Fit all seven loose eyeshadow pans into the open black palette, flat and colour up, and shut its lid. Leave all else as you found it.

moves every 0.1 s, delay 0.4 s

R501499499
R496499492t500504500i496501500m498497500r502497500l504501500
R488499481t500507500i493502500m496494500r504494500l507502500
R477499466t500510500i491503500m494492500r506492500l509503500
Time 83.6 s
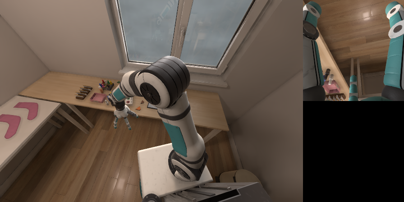C551 R452671344500600500402500478158t500410647i585472647m553573647r447573647l415472647e510540295

R468498452t500510500i490503500m494492500r506492500l510503500
R464498442t500509500i490503500m494492500r506492500l510503500
R463499437t500506500i490504500m494491500r506491500l510504500
R466499433t500505500i490504500m494491500r506491500l510504500
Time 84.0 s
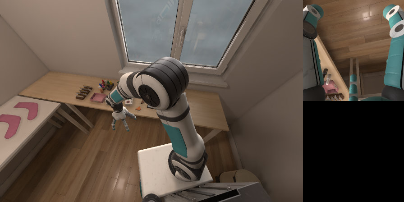C551 R448671339500600500402500478153t500416647i580474647m550568647r450568647l420474647e509540294

R470499430t500505500i490504500m494491500r506491500l510504500
R475499429t500507500i490503500m494491500r507491500l510503500
R480499427t500507500i489503500m493491500r507491500l511503500
R486499426t500508500i489503500m493491500r507491500l511503500
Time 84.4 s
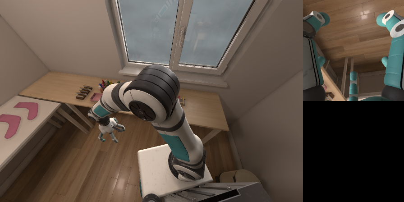C551 R432671314501600501402501478129t500426647i568478647m542558647r458558647l432478647e504540286

R490499425t500508500i489503500m493491500r507491500l511503500
R495499424t500509500i489504500m493491500r507491500l511504500
R501499424t500509500i489504500m493491500r507491500l511504500
R505499426t500509500i489504500m493490500r507490500l511504500
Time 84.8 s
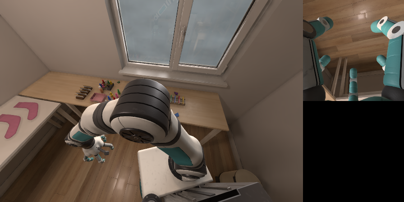C551 R422671284501600501402501478106t500434647i556482647m535547647r466547647l444482647e499541276

R508499429t500510500i489504500m493490500r507490500l511504500
R510499438t500510500i488504500m493490500r507490500l512504500
R510499450t500511500i489504500m493490500r507490500l511504500
R507499464t500511499i494502499m496495499r504495499l506502499
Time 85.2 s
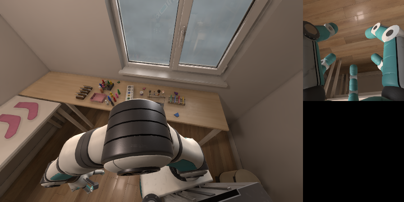C551 R421671252500600501402501478082t500445647i543486647m527537647r473537647l457486647e498542264

R505499476t500511499i495501499m497496499r503496499l505501499
R503499487t500511500
R502499496t500503499i493502498m496494498r504494498l507502498
Rt500512494i479507490m487482490r513482490l521507490
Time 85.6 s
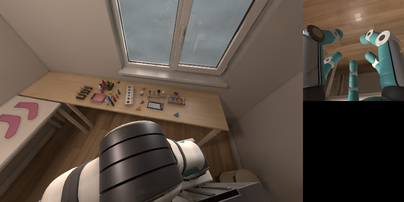C551 R424671228500600501402500478055t500458647i530490647m519526647r481526647l470490647e498543255

Rt500502500i501500500m500500501r500500501l499500500
Rt500501502
Rt500498503m507510505r493510505l489496505
hold
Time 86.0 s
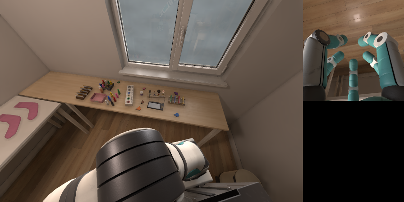C551 R425671223500600500402500478040t500468646i525492646m515521646r485521646l475492646e499543252

R502499502t500501500
hold
R501499501i500500501
hold
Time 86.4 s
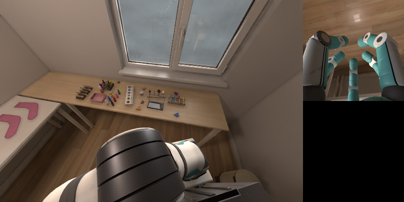C551 R425671223500600500402500478039t500471646i526492646m516522647r484522647l474491646e499543252

hold
B501500499
B506502494
B516505484
B529509472
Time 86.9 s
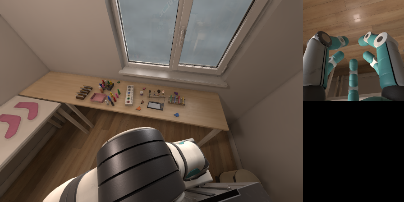C551 R425671223500600500402500478041t500471646i527491647m517523647r483523647l473491646e499543252

B539511462
B547513454
B553515448
B557516445
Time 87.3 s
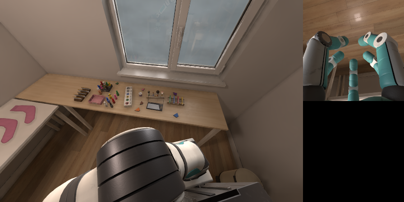C551 R425671224500600500402500478041t500471646i527491647m517523647r483523647l473491646e499543252

B558516443
B557515444
B553514447
B547513453
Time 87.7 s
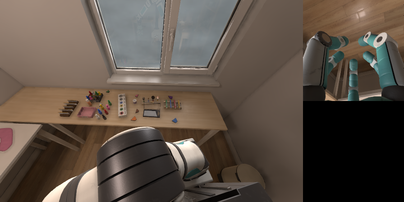C551 R425671223500600500402500478041t500471646i527491647m517523647r483523647l473491646e500543249

B539511461
B530509471
B519506481
hold
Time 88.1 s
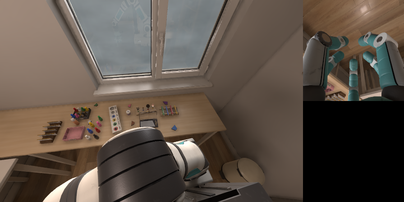C551 R426671223500600500402500478041t500471646i527491647m517523647r483523647l473491646e501543248

hold
hold
hold
hold
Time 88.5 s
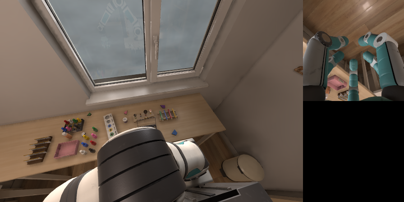C551 R426671222500600500402500478041t500471646i527491647m517523647r483523647l473491646e500543250

hold
hold
hold
hold
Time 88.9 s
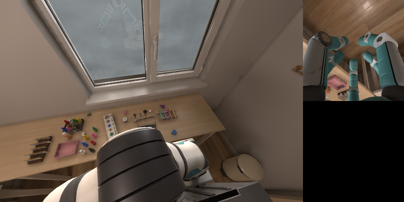C551 R425671223500600500402500478041t500471646i527491647m517523647r483523647l473491646e499543252

R503501513500499500500t500496500i503499500m502503500r498503500l496499500
R506502527500498500500t500495500i504499500r497504500l495499500
R510504543500497500500t500496500m502503500
R512505554500496500500
R514506561500496500500
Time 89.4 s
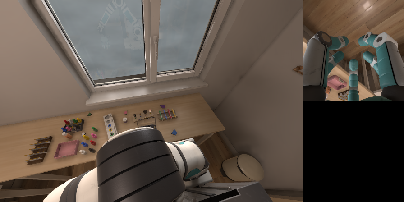C551 R425671223500600500402500478041t500471646i527491647m517523647r483523647l473491646e499543252

R516507564500495500500
R518507564500494500500
R519507563501494500500
R521507562501494500500
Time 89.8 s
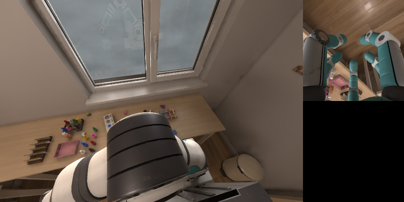C551 R429673239500600500403500474050t500467646i531490647m519526647r481527647l469490646e501540258

R523508562501494500500
R524508562501494500500
R525508561501493500500
R527509560501493500500
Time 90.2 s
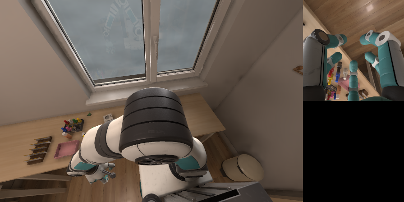C551 R435676266500600499406500466050t500467646i531490647m519527647r481527647l469490646e504538268

R528509560501493500500
R531509559501493500500
R533509557501493500500
R536509555501492500500
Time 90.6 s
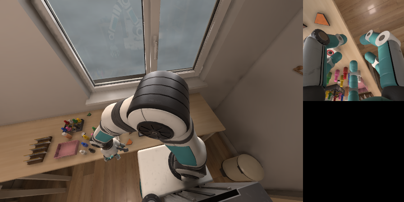C551 R445680292500600499409500458050t500467646i531490647m519527647r481527647l469490646e507537277

R540509552501492500500
R544509549501493500500
R548509545501493499500
R552510540501493499500
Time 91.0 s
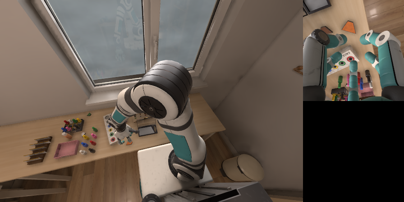C551 R457684316500600499414499449050t500467646i531490647m519527647r481527647l469490646e509538287

R555510535501493500500
R559509528501492500500
R561509523501492499500
R560509525501493499500
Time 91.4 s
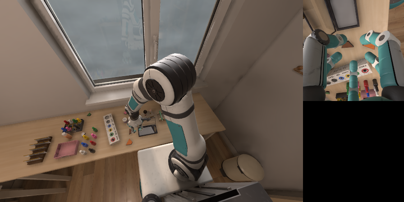C551 R475688337500600499420499439050t500467646i531490647m519527647r481527647l469490646e514540298

R557510531501494499500
R549509541501494499500
R540509550501493499500
R534508557501493499500
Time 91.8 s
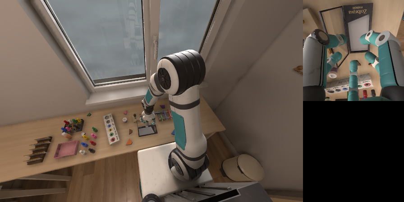C551 R499692350499600499428499431050t500467646i531490647m519527647r481527647l469490646e522541306

R532508559500494500500
R531508558500494500500
R530509557501495499500
R525513556501495499500
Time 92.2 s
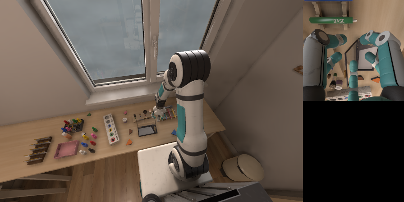C551 R519696367500600499434499425050t500467646i531490647m519527647r481527647l469490646e531545317

R518519552501496500500
R506524539501497500500
R496525525501498500500
R491520513
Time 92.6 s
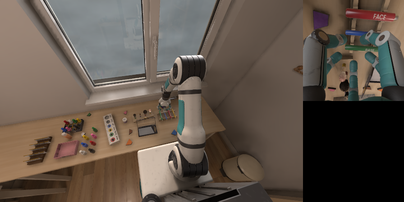C551 R532700391500600499441499419050t500467646i531490647m519527647r481527647l469490646e537556331

R493514506
R497507502
R499502499501500500500
R500499499
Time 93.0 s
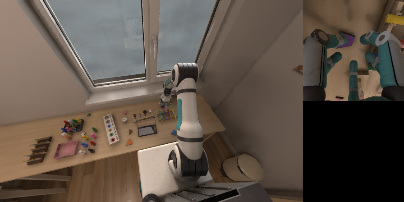C551 R536710409500600499445499416050t500467646i531490647m519527647r481527647l469490646e538570342

hold
hold
hold
hold
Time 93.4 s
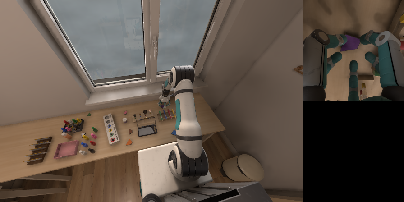C551 R534714411500600499446499416050t500467646i531490647m519527647r481527647l469490646e537574344

R500499498
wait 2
R501499499
hold
R500506501t500499500i501499500m501501500l499500500
R498518506
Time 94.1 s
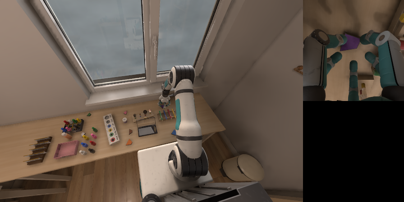C551 R534714410500600500446500416050t500467646i531490647m519527647r481527647l469490646e537574344

R497525507
R498522504
R500513501501499500500
hold
R500503499r499500500
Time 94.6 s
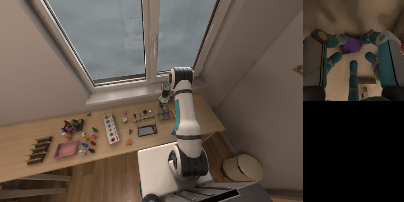C551 R533719412500600500445500416051t500466646i532490647m520527647r481527647l468490646e537577346

Ri501499500
hold
R501501499t500503500i498501500m498497500r501498500l503500500
R501497499t500503499i495501499m497496499r502496499l504501499
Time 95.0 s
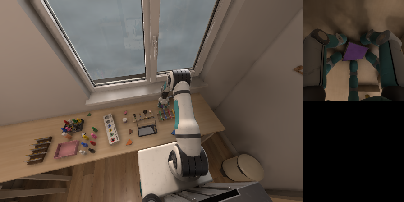C551 R533723413500600500446500416052t500466646i532490647m520528647r480527647l468490646e537582349

R501495499t500506498i491503497m494492497r505492497l509503497
Rt500508497i488504496m493490496r507490496l511504496
hold
Rt500502500i497501500m498497499r502498500l503501500
hold
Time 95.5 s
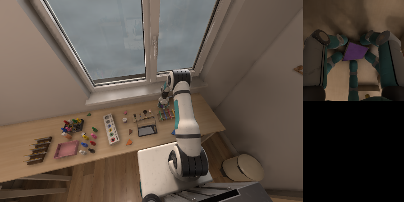C551 R533723413500600500446500416046t500469646i530490646m518525646r482525646l471490646e537582348

Rt500500501i498501499r501499500l503502499
Rt500501500i497502498m498497499r502497499l504502498
Rt500502499i495502498m497496498r503496498l505503497
R501500499i495502498
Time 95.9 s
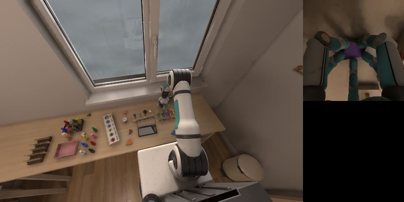C551 R533722413500600500446500416033t500475644i523492644m514520644r486519644l476491645e537581348

hold
R501499499
R500498499
hold
R500497499
R501496499
R501493499
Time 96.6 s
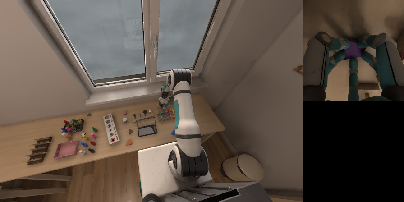C551 R533722413500600500446500416033t500475644i523492644m514520644r486519644l476491645e537580348

R501493499
hold
hold
hold
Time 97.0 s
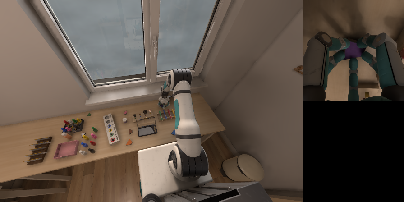C551 R533721413500600500446500416033t500475644i523492644m514520644r486519644l476491645e537580347

R501492494500502500500
R501483489500506500500
R501472486500514500500
R500464484500522500500
R497459483500528500500
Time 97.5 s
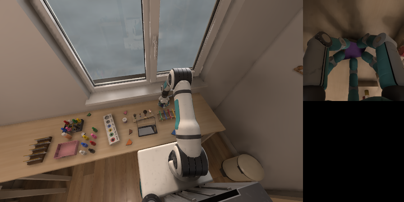C551 R533720413500600500446500416033t500475644i523492644m514520644r486519644l476491645e537579347

R492459481499532500500
R484467476499535500500
R477478470500537500500
R472489465500539500500
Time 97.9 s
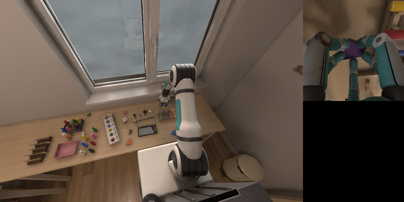C551 R533709408500600501431500428033t500475644i523492644m514520644r486519644l476491645e537569341

R470495464499540501500
R470498464499541501500
R470499465500542500500
R470499464500543500500
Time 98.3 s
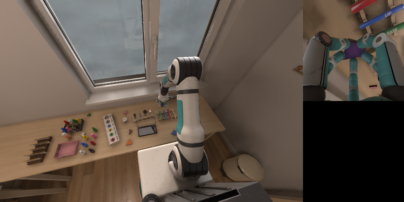C551 R527696398500600501405501470032t500475644i523492644m514520644r486519644l476491645e534556330

R469499464500544501500
R470499464499543501500
R470499464499543501500
R470499464500542501500
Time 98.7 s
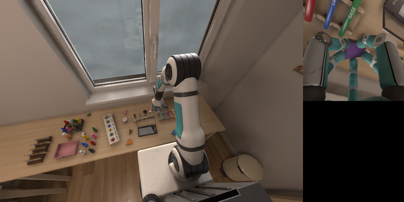C551 R514694383501600500404500529032t500475644i523492644m514520644r486519644l476491645e528550323

R470500464500541500500
R470500465499540500500
R471501465499538501500
R472508467500536501500
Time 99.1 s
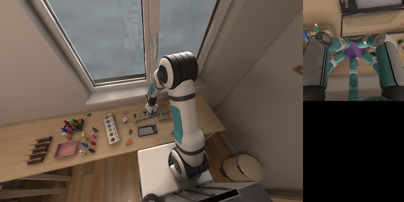C551 R501694368500600500440500580032t500476644i523492644m514520644r486519644l476491645e522546316

R475517469500534501500
R482529477500530501500
R490535486500525500500
R496533494500516500500
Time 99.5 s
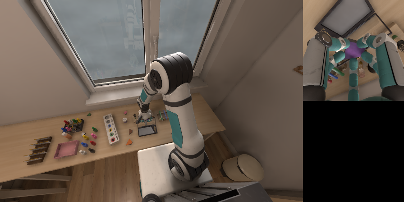C551 R488695353501600500494500600032t500476644i523492644m514520644r486519644l476491645e515544309

R499527498500507501500
R501519499
R501512499
hold
